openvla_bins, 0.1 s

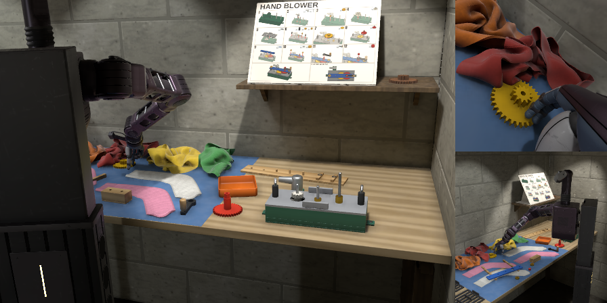R -376 49 1796, -15 95 27, -5 -28 96, 47, tips 13 10 104, 20 68 105, 6 70 106, -8 34 56, -18 33 50. Base. Camera 579, -4 -96 -29

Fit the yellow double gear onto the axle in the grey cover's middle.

133 129 123 128 128 128 145 128 128 128 128 128 128 127 127 128 128 128 128 128 128 128 128 128 128
